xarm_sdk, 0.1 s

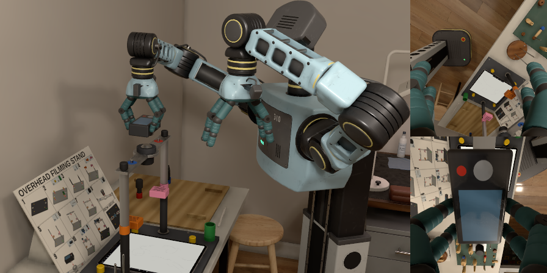R 447 -152 435, 1 -1 -100, -87 50 -1, 50, tips 19 -32 130, 19 34 131, -19 34 131, -19 -32 131. L 312 236 512, 0 0 -100, 100 0 0, 112, tips 19 66 131, 19 -66 131, -19 -66 131, -19 66 131. Base. Camera 683 1182 820, -29 -91 -29, -96 29 4
right.set_servo_cartesian([447.1, -152.2, 435.4, -179.4, -0.4, -119.9])
right.set_gripper_position(381)
right.move_thumb(19.0, -31.9, 130.3)
right.move_index(18.6, 34.4, 131.2)
right.move_middle(-18.6, 34.1, 131.1)
right.move_ring(-18.6, -32.3, 130.8)
left.set_servo_cartesian([312.0, 236.3, 512.2, -179.9, 0.1, 90.0])
left.set_gripper_position(850)
left.move_thumb(18.6, 66.1, 131.0)
left.move_index(18.6, -66.1, 131.0)
left.move_middle(-18.6, -66.1, 131.0)
left.move_ring(-18.6, 66.1, 131.0)
base.move(0.0, 0.0, 0.0)

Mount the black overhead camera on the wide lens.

right.set_servo_cartesian([445.1, -139.5, 423.0, -179.8, 0.0, -121.8])
right.set_gripper_position(269)
right.move_thumb(18.7, 13.2, 106.2)
right.move_index(18.6, -27.6, 84.6)
right.move_middle(-18.6, -27.8, 84.4)
right.move_ring(-18.6, 27.8, 85.4)
base.move(-0.1, -0.2, 0.0)
